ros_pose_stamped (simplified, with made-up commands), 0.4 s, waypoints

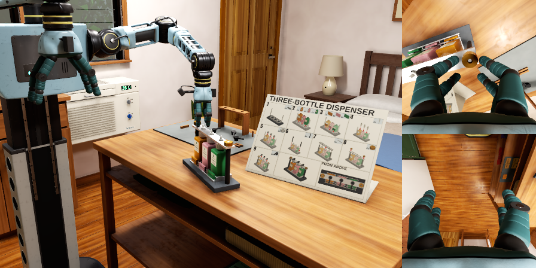R 556 -125 382, 0 0 -100, 0 100 0, 112, tips 19 -66 131, 19 66 131, -19 66 131, -19 -66 131. L 371 456 170, 0 0 -100, -82 58 0, 34, tips 19 25 131, 19 -25 131, -19 -24 131, -19 25 131. Base. Camera 1353 -445 548, -70 64 -31, 67 74 1
right_pose: {position: {x: 0.5556, y: -0.1248, z: 0.3824}, orientation: {x: -0.001, y: -1.000, z: 0.001, w: 0.000}}
right_gripper: {position: 0.1117}
right_thumb: {thumb_x: 0.0186, thumb_y: -0.0659, thumb_z: 0.1311}
right_index: {index_x: 0.0186, index_y: 0.0657, index_z: 0.1312}
right_middle: {middle_x: -0.0186, middle_y: 0.0657, middle_z: 0.1312}
right_ring: {ring_x: -0.0186, ring_y: -0.0657, ring_z: 0.1312}
left_pose: {position: {x: 0.3711, y: 0.4565, z: 0.1698}, orientation: {x: 0.460, y: -0.888, z: 0.000, w: 0.001}}
left_gripper: {position: 0.0337}
left_thumb: {thumb_x: 0.0185, thumb_y: 0.0249, thumb_z: 0.1311}
left_index: {index_x: 0.0186, index_y: -0.0250, index_z: 0.1309}
left_middle: {middle_x: -0.0186, middle_y: -0.0244, middle_z: 0.1310}
left_ring: {ring_x: -0.0186, ring_y: 0.0247, ring_z: 0.1313}
base: {forward: 0.0000, left: 0.0000, turn_left: 0.000}

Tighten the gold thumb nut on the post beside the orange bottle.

right_pose: {position: {x: 0.5547, y: -0.1259, z: 0.3828}, orientation: {x: -0.001, y: -1.000, z: 0.000, w: 0.000}}
left_pose: {position: {x: 0.3712, y: 0.4570, z: 0.1693}, orientation: {x: 0.459, y: -0.889, z: -0.001, w: 0.001}}
left_gripper: {position: 0.0201}
left_thumb: {thumb_x: 0.0185, thumb_y: 0.0139, thumb_z: 0.1311}
left_index: {index_x: 0.0186, index_y: -0.0140, index_z: 0.1309}
left_middle: {middle_x: -0.0186, middle_y: -0.0144, middle_z: 0.1310}
left_ring: {ring_x: -0.0186, ring_y: 0.0198, ring_z: 0.1313}
base: {forward: -0.0005, left: 0.0000, turn_left: 0.000}
